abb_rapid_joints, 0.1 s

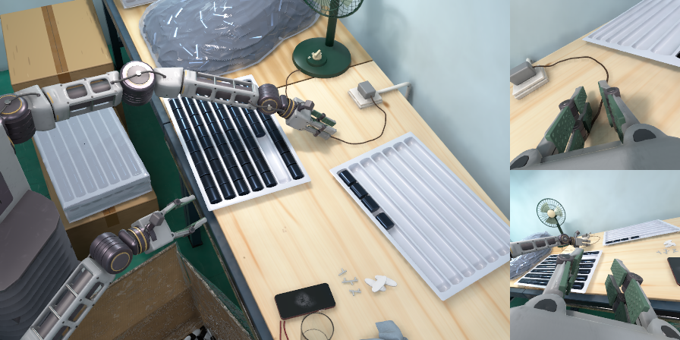R joints 56 17 -57 104 -130 39 42, 588 207 214, 43 87 -23, 70 -48 -53, 50. L joints 83 57 -106 35 -64 17 -12, 784 788 31, 79 29 -54, 34 -94 -1, 24. Torso joints 165. Camera 1043 -544 1432, -23 60 -77, 93 37 1
T_ROB_R: MoveAbsJ [56.1,17.2,-57.3,104.0,-129.8,39.0,42.4], vmax, fine, tool0;
T_ROB_R: g_MoveTo 49.8;
T_ROB_L: MoveAbsJ [83.4,57.3,-105.9,35.4,-64.3,17.3,-12.0], vmax, fine, tool0;
T_ROB_L: g_MoveTo 23.9;
Set_torso [165.0];

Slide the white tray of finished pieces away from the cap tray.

T_ROB_R: MoveAbsJ [56.1,17.2,-57.3,104.0,-129.9,39.0,42.3], vmax, fine, tool0;
T_ROB_L: MoveAbsJ [87.4,59.6,-110.4,39.7,-67.1,16.7,-7.2], vmax, fine, tool0;
T_ROB_L: g_MoveTo 62.2;
